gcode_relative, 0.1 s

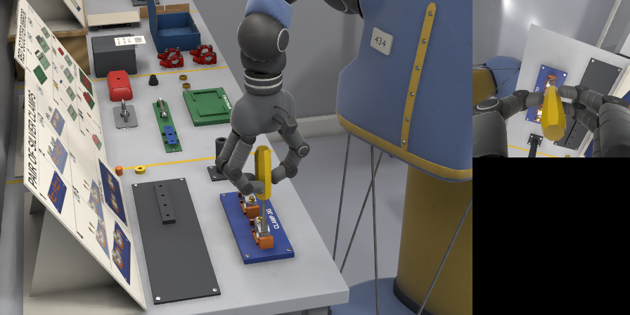R 593 109 136, -1 1 -100, 99 -17 -1, 20, tips 0 -23 158, 15 20 160, -15 20 160. Base. Camera 1287 977 813, -52 -70 -49, -80 60 -2

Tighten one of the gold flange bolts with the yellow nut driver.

G91 G1 X0.8 Y-0.1 Z-0.3 A0.0 B0.1 C-10.3 S4.4
